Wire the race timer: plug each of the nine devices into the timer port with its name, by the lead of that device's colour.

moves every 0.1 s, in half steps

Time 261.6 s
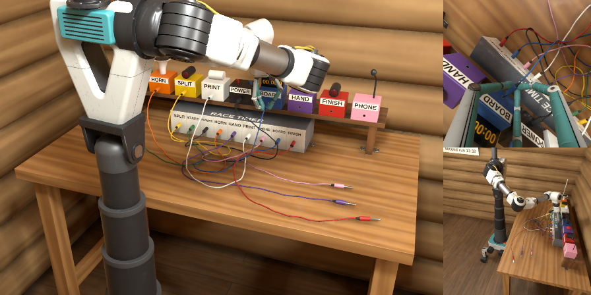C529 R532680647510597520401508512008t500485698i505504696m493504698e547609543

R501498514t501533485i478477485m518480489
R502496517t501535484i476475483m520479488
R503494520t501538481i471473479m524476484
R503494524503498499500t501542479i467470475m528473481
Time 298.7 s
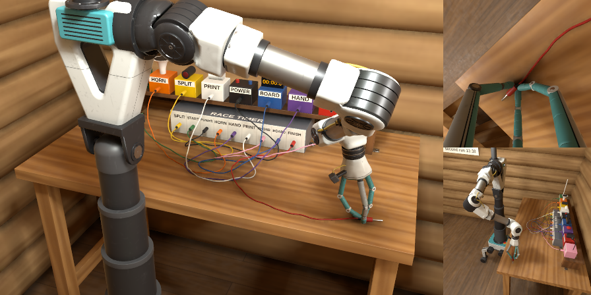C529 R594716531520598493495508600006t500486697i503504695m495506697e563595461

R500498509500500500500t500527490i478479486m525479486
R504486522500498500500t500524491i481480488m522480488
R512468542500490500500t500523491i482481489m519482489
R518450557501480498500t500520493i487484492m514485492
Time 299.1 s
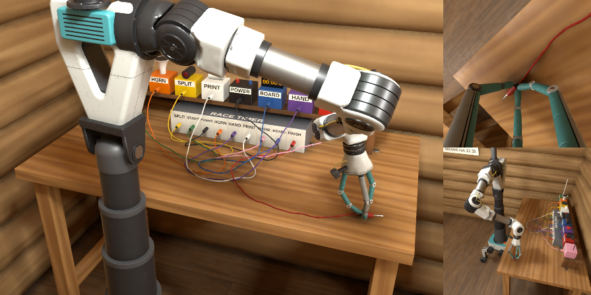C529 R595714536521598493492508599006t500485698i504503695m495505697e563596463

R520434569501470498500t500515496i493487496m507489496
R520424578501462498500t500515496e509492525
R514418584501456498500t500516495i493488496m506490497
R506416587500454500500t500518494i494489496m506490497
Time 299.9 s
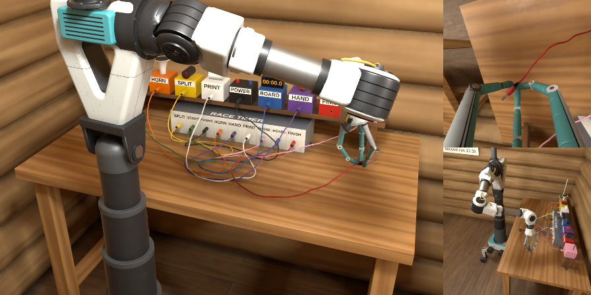C529 R596687566522597506444508582007t500483699i505503696m494504698e566596472

R452438592500454500500t500519493
R452448597501454498500
R453460602501454498500
R456470606501456498500t500517494m503490497
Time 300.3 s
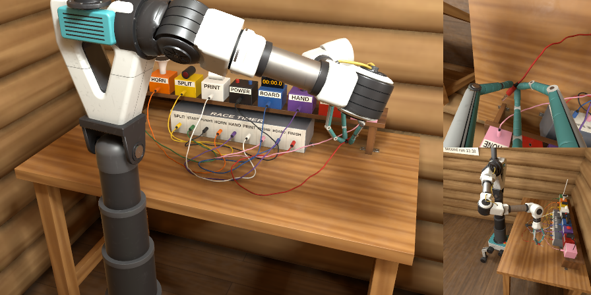C529 R588679584520597512423508563007t500484699i505503696m494504698e566600482

R457482608500456500500
R460492610500454500500
R464498612501454498500
R473502612503456499500
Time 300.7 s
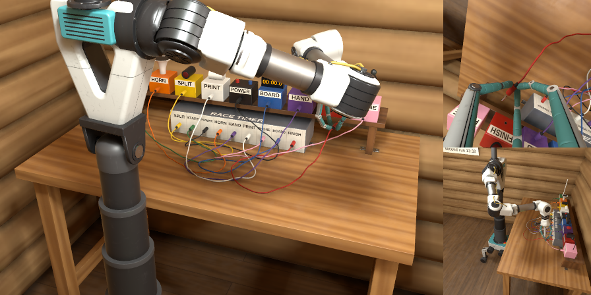C529 R582678604516597517408508539007t500484699i505503696m494504698e565606498

R484504604503460499500t500518494i495489496m502490498
R495506592503466499500
R503506572501476498500
R509506552
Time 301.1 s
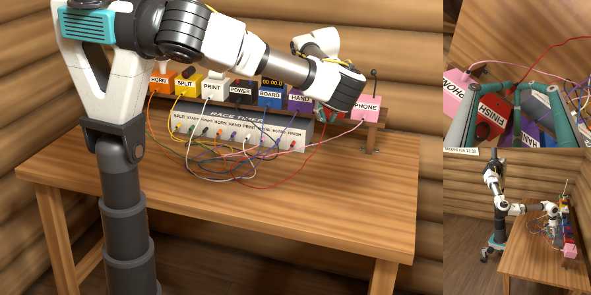C529 R581679620513597520403508521007t500484699i505503696m493504698e561608513

R507504529501496498500
hold
hold
hold
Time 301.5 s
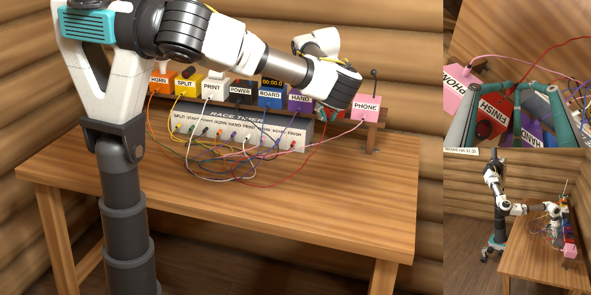C529 R582680623513597520402509520007t500484699i505503696m493504698e560609517

hold
hold
R497496501
R499494506500498500500
R499494511497498501500
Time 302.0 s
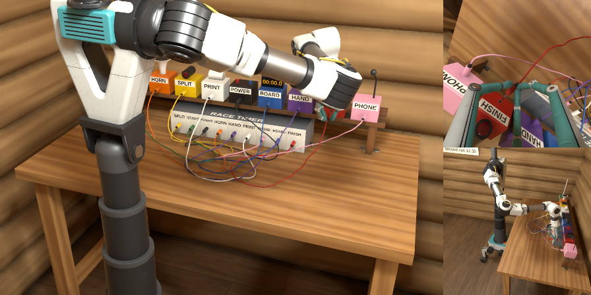C529 R582680623513597520402509520007t500484699i505503696m493504698e560609517

R501496512
R501496512
R503496511
R502496513
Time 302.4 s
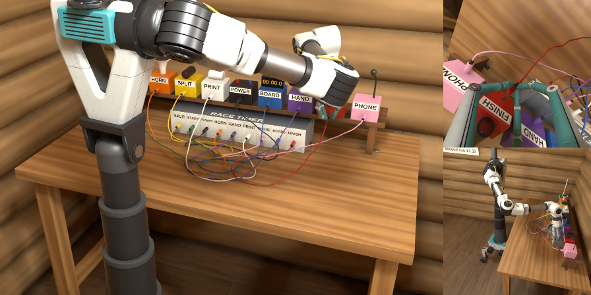C529 R583680626512597519402508519007t500484699i505503696m493504698e559608520

R502496510
hold
R497496501
hold
hold
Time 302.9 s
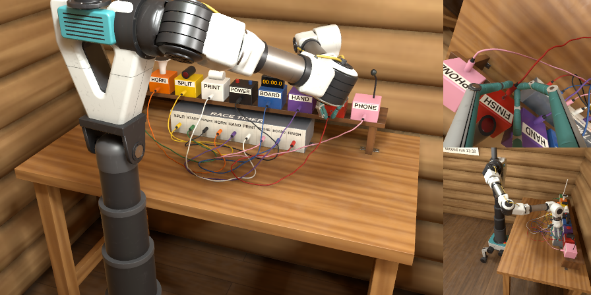C529 R583680627512597519402508519007t500484699i505503696m493504698e559608522

R498498504t501522492i491486494m506487495
R500498509t501531487i481480487m518480489
R501496514t501533485i478478485m520479487
R500496518t501534485
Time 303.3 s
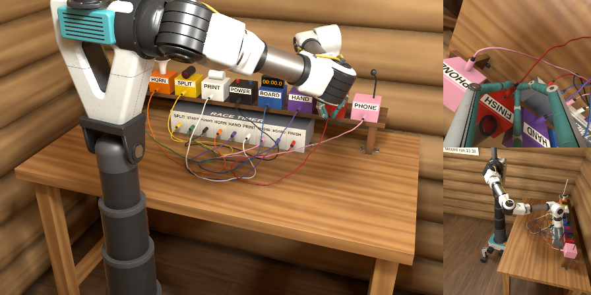C529 R584680628512597519402508520005t500484698i504503696m495504697e558608523

R498494521503500499500t501537483i474475482m523476485
R497494523504500497500t501541480i470473478m528474481
R498494521506500497500t501544478i466470474m532472478
R499492524508498497500t501541480m531472478
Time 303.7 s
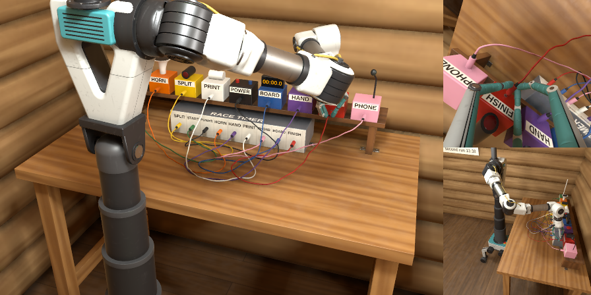C529 R584680630513597520403509521005t500485698i504503695m496504697e557608525

R499494527511498497500t501540480m530472478
R500494530511498497500t501541480i466470474m529472479
R499494531511498497500t500540481i461478475m541475471
R497492528
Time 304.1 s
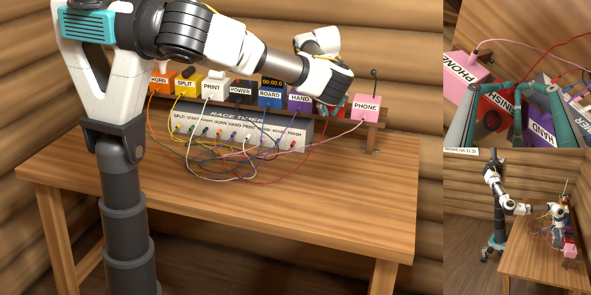C529 R585680633515596524403510521005t500484698i504503695m497504697e557609525

R496492525
hold
R494492524
hold
hold
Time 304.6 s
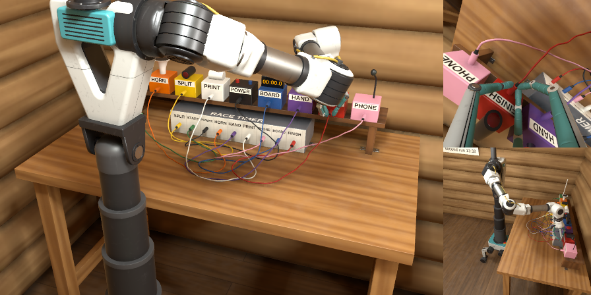C529 R586680633515596524403510521005t500485698i505503695m498505697e557609526

R495494513505496498500
R494494503508492497500
R495496493516488495500
R494498486522486493500t500530487i470482482m531480480
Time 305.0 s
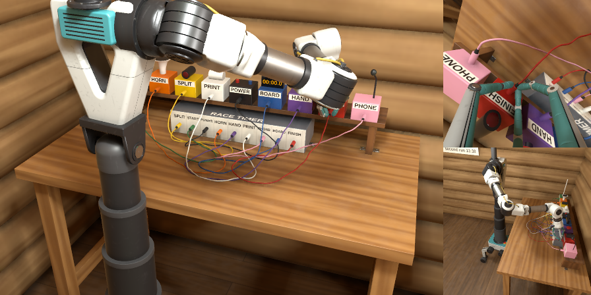C529 R586680632516594530402510518004t500485698i504503695m497505697e558610522

R493498487519488494500t500511497i490493496m512493495
R493496492t500499500i502500501m501500500
R494496495t500499500i503500501m500501500
Rt500499499i503501500m500501499
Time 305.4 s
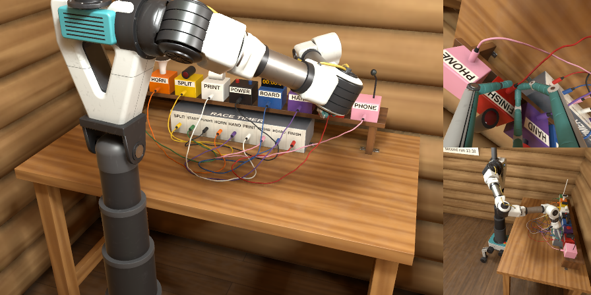C529 R585680632516592536402511515010t500481699i505504696m495506698e560611514

Rt500500499i503501500m500501499
Rt500495500i508504501m494503500
Rt500493501i512506502m489505501
Ri510505503m489504502
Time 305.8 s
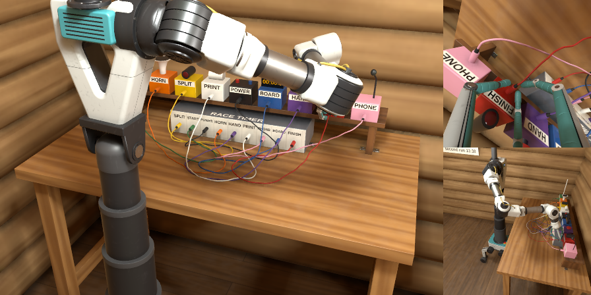C529 R585680631516592537402511515027t500476699i515510697m487510698e560611514

Rt500499501m492502501
R496496498t500498501i506503502m492503501
R492486489t500492500i509505500m489505500e508488489
R487474477t500491500i510505500m490505500
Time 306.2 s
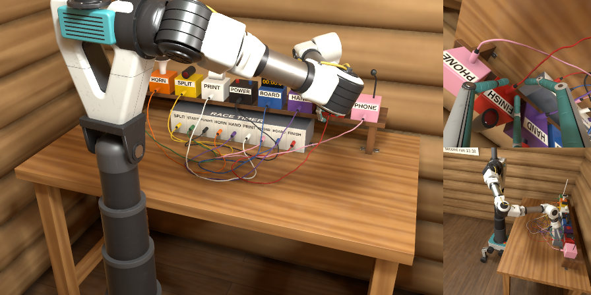C529 R585679630516592536402511515046t500469699i525515699m475515699e560610513

R479460462
R469452452
R456448438
R442448426
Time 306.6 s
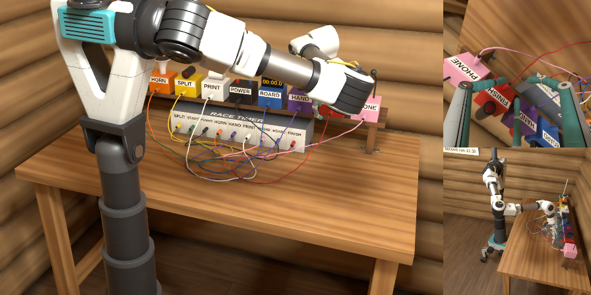C529 R579671622516592537402512515055t500466699i529516699m471517699e564607505

R431454416
R423458414
R418464412
R416466415
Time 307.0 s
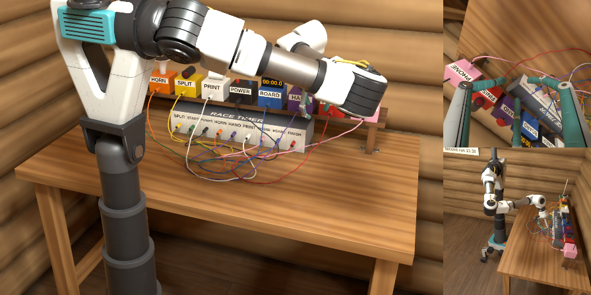C529 R566664607517591537402512515055t500466699i529517699m471517699e566602491

R417468413
R418468416
R425470424
R433474433
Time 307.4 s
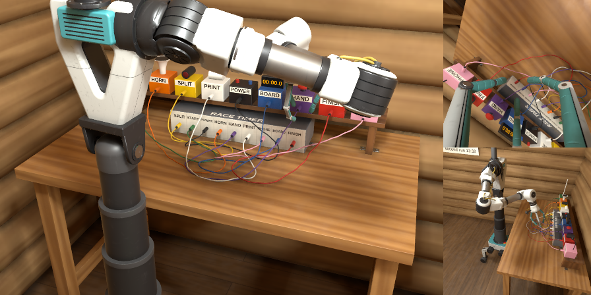C529 R553659592517591537402512515055t500466699i529517699m471517699e567597479

R447478447
R459484458
R475488475
R486494488
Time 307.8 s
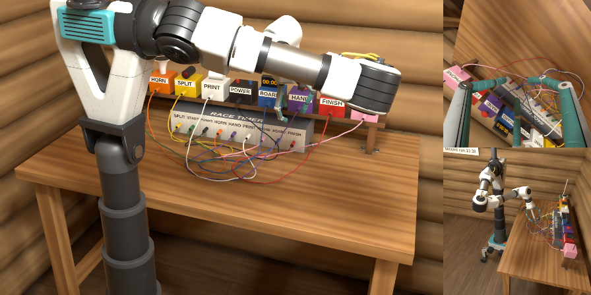C529 R546657586516592537402512515055t500466699i529517699m471517699e567593474

hold
hold
hold
hold
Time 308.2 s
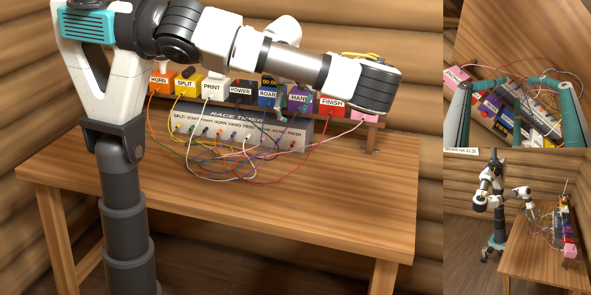C529 R546657585516592537402511515055t500466699i529517699m471517699e567593474

hold
hold
hold
hold
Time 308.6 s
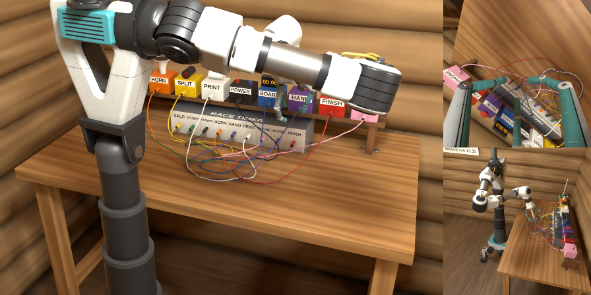C529 R546657585516592537402511515055t500466699i529517699m471517699e567593474

done
